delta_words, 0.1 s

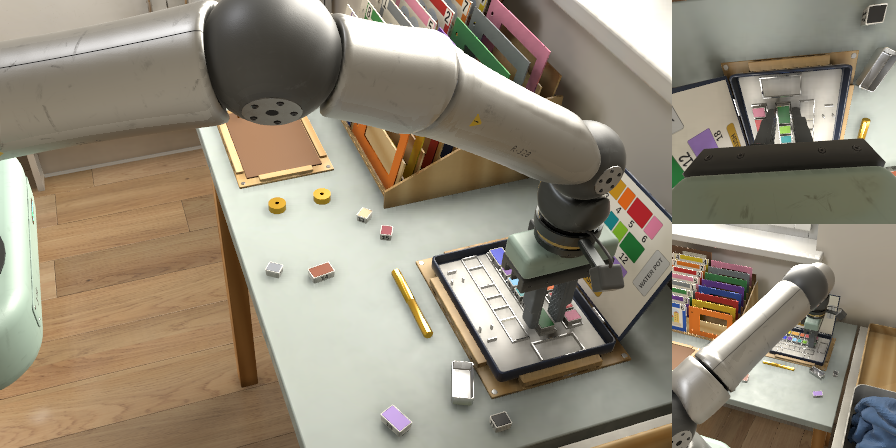R 242 697 617, 0 100 0, -95 0 -31, 22. Base. Camera 726, 0 67 74, 100 0 0

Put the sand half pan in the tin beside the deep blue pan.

R left 4 up 16 away 4 ccw 2 B500500500
